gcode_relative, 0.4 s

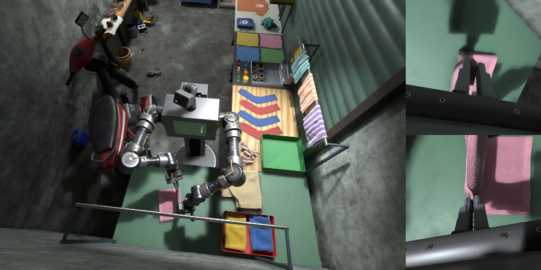R 463 -60 926, 49 20 -85, 46 -89 5, 4. L 640 -9 923, 35 -37 -86, 16 -88 44, 12. Base. Camera 771 124 2278, -48 -3 -88, -9 100 2

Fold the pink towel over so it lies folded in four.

T1 G91 G1 X-0.1 Y0.5 Z0.1 A0.0 B0.0 C0.0 S2.5
T2 G91 G1 X0.0 Y0.0 Z0.0 A0.0 B0.0 C0.0 S6.6
